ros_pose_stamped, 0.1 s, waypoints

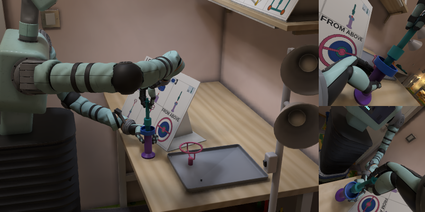R 458 -120 950, 0 0 -100, -58 82 0, 5, tips 13 30 104, 18 52 105, 3 45 104. L 457 -116 804, 0 -99 -17, -100 0 0, 23, tips 12 -21 104, 17 -55 105, 3 -56 105. Base. Camera 156 -1522 1555, 22 89 -39, 97 -24 0
right_pose: {position: {x: 0.4582, y: -0.1202, z: 0.9503}, orientation: {x: 0.302, y: -0.953, z: 0.001, w: 0.002}}
right_gripper: {position: 0.0055}
right_thumb: {thumb_x: 0.0128, thumb_y: 0.0303, thumb_z: 0.1041}
right_index: {index_x: 0.0179, index_y: 0.0520, index_z: 0.1048}
right_middle: {middle_x: 0.0033, middle_y: 0.0447, middle_z: 0.1044}
left_pose: {position: {x: 0.4573, y: -0.1164, z: 0.8043}, orientation: {x: 0.539, y: -0.541, z: 0.455, w: 0.457}}
left_gripper: {position: 0.0226}
left_thumb: {thumb_x: 0.0123, thumb_y: -0.0206, thumb_z: 0.1042}
left_index: {index_x: 0.0172, index_y: -0.0555, index_z: 0.1052}
left_middle: {middle_x: 0.0034, middle_y: -0.0561, middle_z: 0.1049}
base: {forward: 0.0000, left: 0.0000, turn_left: 0.000}

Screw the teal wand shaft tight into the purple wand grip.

right_pose: {position: {x: 0.4577, y: -0.1220, z: 0.9502}, orientation: {x: -0.022, y: -1.000, z: 0.003, w: 0.003}}
right_gripper: {position: 0.0000}
right_thumb: {thumb_x: 0.0146, thumb_y: 0.0465, thumb_z: 0.0980}
right_index: {index_x: 0.0167, index_y: 0.0412, index_z: 0.1021}
right_middle: {middle_x: 0.0033, middle_y: 0.0417, middle_z: 0.1024}
left_pose: {position: {x: 0.4566, y: -0.1168, z: 0.8004}, orientation: {x: 0.541, y: -0.543, z: 0.453, w: 0.455}}
left_gripper: {position: 0.0080}
left_thumb: {thumb_x: 0.0155, thumb_y: -0.0648, thumb_z: 0.0791}
left_index: {index_x: 0.0164, index_y: -0.0248, index_z: 0.0893}
left_middle: {middle_x: 0.0042, middle_y: -0.0382, middle_z: 0.0961}
